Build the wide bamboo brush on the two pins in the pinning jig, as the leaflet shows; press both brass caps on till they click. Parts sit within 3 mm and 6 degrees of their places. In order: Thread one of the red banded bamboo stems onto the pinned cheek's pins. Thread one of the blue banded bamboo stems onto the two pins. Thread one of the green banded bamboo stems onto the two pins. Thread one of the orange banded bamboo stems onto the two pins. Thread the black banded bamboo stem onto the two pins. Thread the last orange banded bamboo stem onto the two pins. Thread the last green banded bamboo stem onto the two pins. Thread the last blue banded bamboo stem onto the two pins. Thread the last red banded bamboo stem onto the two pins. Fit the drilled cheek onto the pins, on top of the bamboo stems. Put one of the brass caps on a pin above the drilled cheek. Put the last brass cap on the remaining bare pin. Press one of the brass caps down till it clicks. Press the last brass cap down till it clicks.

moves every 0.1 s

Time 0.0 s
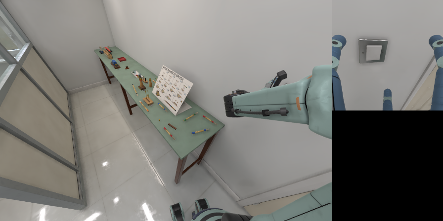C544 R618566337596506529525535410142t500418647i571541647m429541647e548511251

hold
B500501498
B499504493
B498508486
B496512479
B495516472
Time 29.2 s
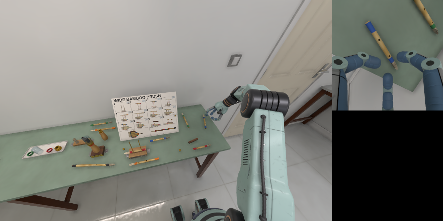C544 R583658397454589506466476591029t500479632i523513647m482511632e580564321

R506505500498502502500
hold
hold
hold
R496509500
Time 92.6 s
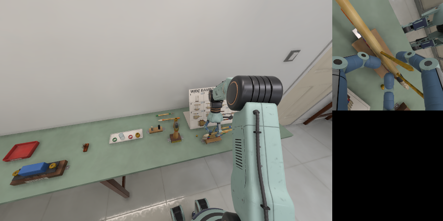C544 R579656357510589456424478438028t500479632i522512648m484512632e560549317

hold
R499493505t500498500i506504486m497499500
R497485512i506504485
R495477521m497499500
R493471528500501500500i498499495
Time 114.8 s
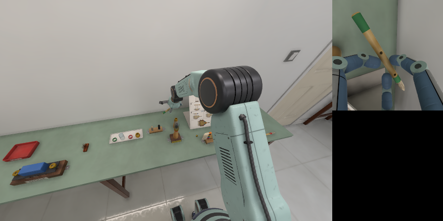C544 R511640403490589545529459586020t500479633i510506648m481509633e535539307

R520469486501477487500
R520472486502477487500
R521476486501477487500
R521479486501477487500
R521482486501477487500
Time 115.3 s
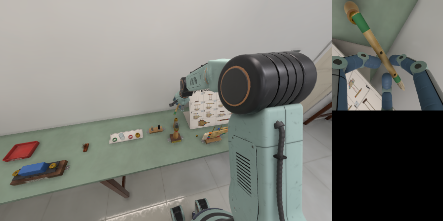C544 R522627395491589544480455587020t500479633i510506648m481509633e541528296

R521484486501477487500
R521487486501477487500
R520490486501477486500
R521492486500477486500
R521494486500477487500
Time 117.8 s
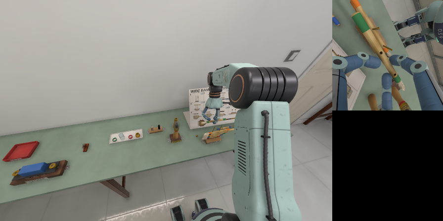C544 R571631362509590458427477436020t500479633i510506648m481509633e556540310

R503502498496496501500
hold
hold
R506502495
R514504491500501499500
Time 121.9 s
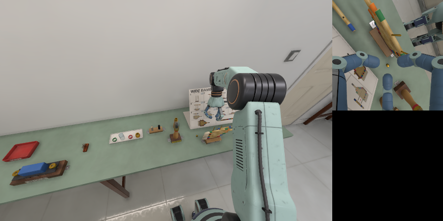C544 R577633370510592463423484438031t500477632i521512633m480511633e559545314

R507485504519516496500
R508488501518518496500
R509491501516520496500
R510495502514522497500
R511498503511524498500
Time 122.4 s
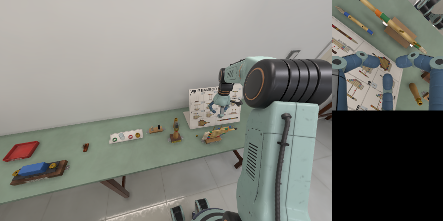C544 R582628373509599490405505468030t500477632i520512633m480511633e559532302

R512501503508524499500
R511502503506525499500
R511503503505526499500
R512504503505526499500
R512504503505526500500
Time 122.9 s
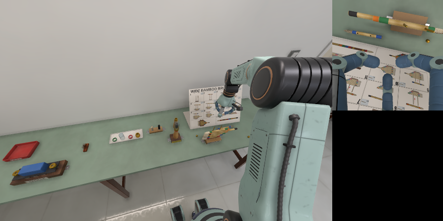C544 R588629375509600498402509517030t500477632i520512633m480511633e562531300

R511503503505525500500
R511503503505525500500
R511504503505526501500
R511504503505526501500
R511504503505525501500
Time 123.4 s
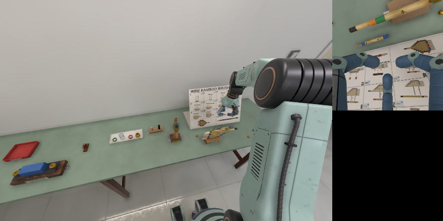C544 R594631377508600503422504563030t500477632i520512633m480511633e564532301

R511504503505525501500
R511503503505525502500
R512503503505526502500
R512503503505526502500
R511503503505525503500
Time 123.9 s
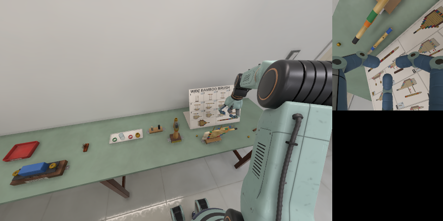C544 R600633379508599509461495592030t500477632i520512633m480511633e567533301

R511504503505525503500
R511504503505525503500
R511504503505525503500
R512506503504526504500
R512509503503526505500
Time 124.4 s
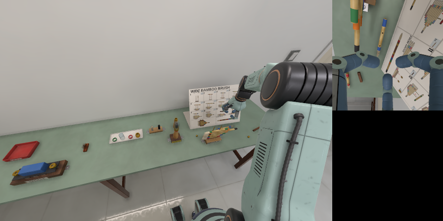C544 R606635381507599514510486598030t500477632i520512633m480511633e570535302

R511514503502525505500
R511520503502525506500
R512526504500525506500
R512531503498524506500
R510534503498522506500
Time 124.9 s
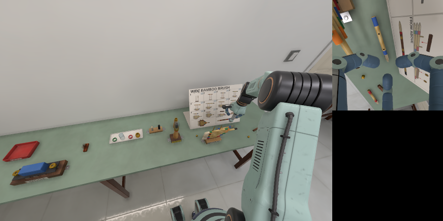C544 R613648383502599511556489582030t500477632i520512633m480511633e577543309

R508532503497518505500
R505524502497512504500
R503516501498507503500
R502508500500504501500
hold
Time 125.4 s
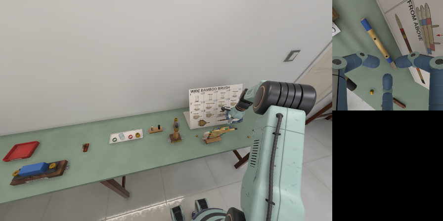C544 R615659383498600507573497569030t500477632i520512633m480511633e581552314

hold
hold
hold
R498509497
R496519495
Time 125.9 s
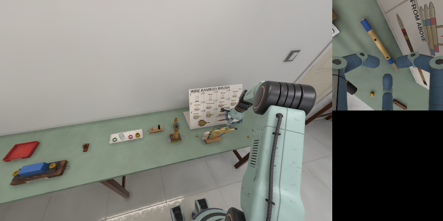C544 R615662383498600507573496569030t500477632i520512633m480511633e581552314

R494529492
R494533491
R496528494500499500500
R498519498
R499509499
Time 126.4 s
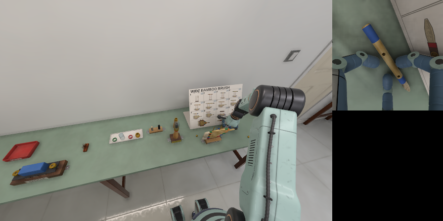C544 R613676380498600507572496569030t500477632i520512633m480511633e582557317

hold
R500500500
hold
Rt500505500i496497500m504498500
Rt500509500
Rt500504500i496497500m504498500
Rt500503500i495498500m504498500
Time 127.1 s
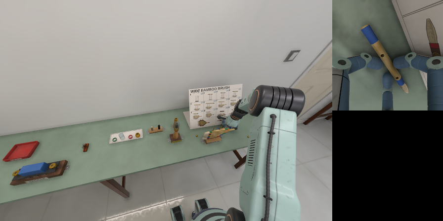C544 R613676380498600508572496569020t500484632i516509633m483510633e582557317

Rt500502500i496498500m504498500
Rt500501499i496498498m503498498
Rt500506495i490495492m509495493
Rt500510492i484491486m514492488
R500499500t500510493m514494490
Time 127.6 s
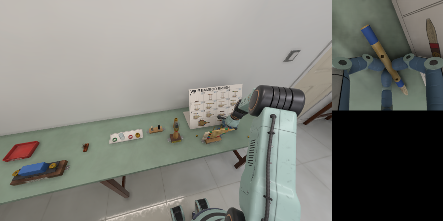C544 R613676380498600508572496569011t500487630i513508631m489503629e582557317

R500494500t500510495i484489488m513497493
R500487500t500507497m510503497
R500479499i488488491m509505498
R500475499t500504498i490488493m507506499
R500478499t500502498i493489494m505508500
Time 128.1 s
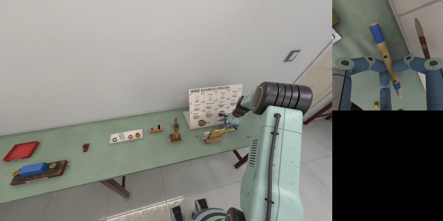C544 R613667380498600508572496569007t500490630i512510631m491500629e581553315

R500485499t500500499i495490496m502510501
R500493500t500499500i496492497m500509502
R500498500t500499500i496495497m499507501
Ri493498497m501500499
Rt500502498i491498495m504498497
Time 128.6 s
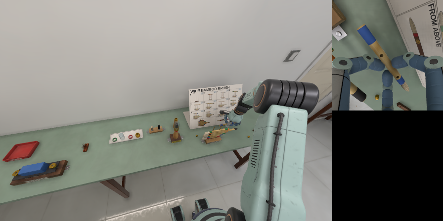C544 R613663379498600508572496569013t500487631i516507633m488506631e580550313

R500499500t500505497i488496493m507496495
R499493502501498499500i488494492m509497494
R496486504502494498500t500505497i488493492
R493475506503489497500i489492493m506501497
R491467509504485496500t500503498i491492493m505503498
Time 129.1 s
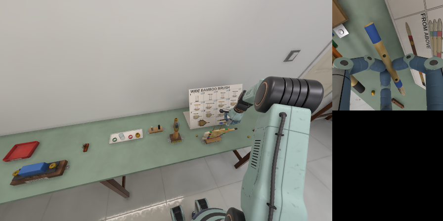C544 R611657381500599510565492575009t500488630i514509632m490501629e578546311

R488463510504480495500i492492494m504505499
R486464509503477494500t500502499i493493495m503505500
R487468507502475494500t500501499m503506500
R487475504501475494500i494493496
R487481502500475494500
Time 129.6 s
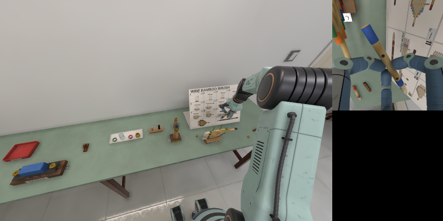C544 R604639385504598517526482595011t500488631i515508632m490504630e571537305

R488486501499475495500
R489490499498475496500i490496495m504499498
R489494498497475496500t500503498m504499497
R489495497497475496500i490496494
R489496497497474496500m505500497
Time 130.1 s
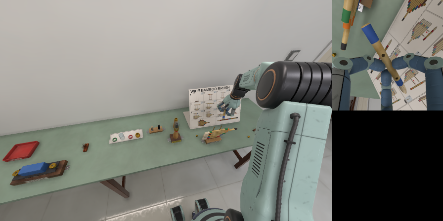C544 R598634384505599516478486596011t500488630i515508632m489503630e567534302

R489496497497474497500
R489496497497475497500
R489495497497475497500
R489495497497475497500
R489495497497475497500
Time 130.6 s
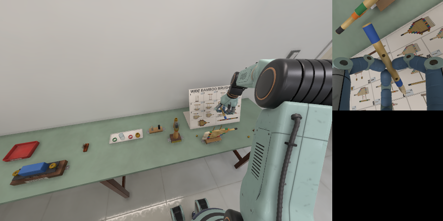C544 R592631382504599513434493575010t500488630i514508632m489503630e564532301

R489496497498475497500
R489496498498475497500i492494495m505502498
R489496497497474497500
R488496497497474497500
R488495497498474498500
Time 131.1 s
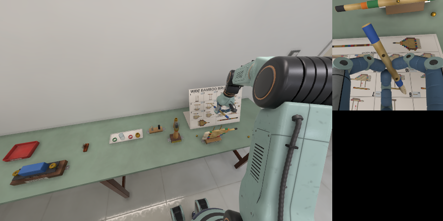C544 R586629381504599510406500534010t500488630i515508632m489503630e562530299

R489495497498475498500
R490496497497475498500
R489497496496474498500
R489498495495475499500
R490500493494475500500i492493495m505503499
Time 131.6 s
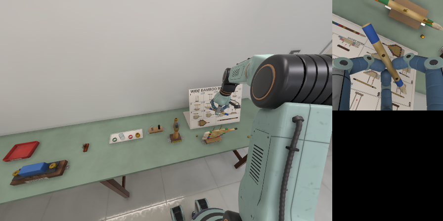C544 R580627378503600505401504486010t500488630i515508632m489503630e559530298

R491502491493475500500
R492505489491476501500
R492507488489477503500
R494509487488480504500t500502499i492494495m504503498
R495510487488483503500i493494495
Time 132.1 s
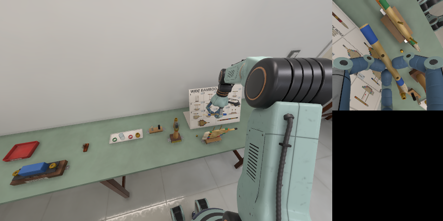C544 R575630371500599488417493445011t500488631i515507633m490504630e559532302

R497508489490487503500t500501499m503504499
R498505493494492502500
R499503496497496501500i492497495m502500498
Rt500502499i490497495m503499498
Rt500503498i490496494m505499497
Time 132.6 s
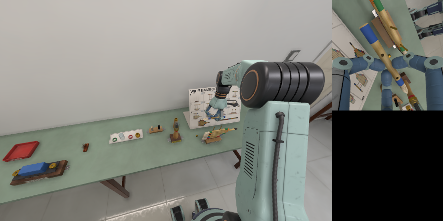C544 R574632368500597478426485435012t500487631i515508632m489504630e559535305

Rt500504498i490495494m506499497
R500500500m506500497
R502503494500499500500t500503498m505501497
R505505488499497499500i492494495m504502498
R508507483499496499500t500501499i493494495m503503499
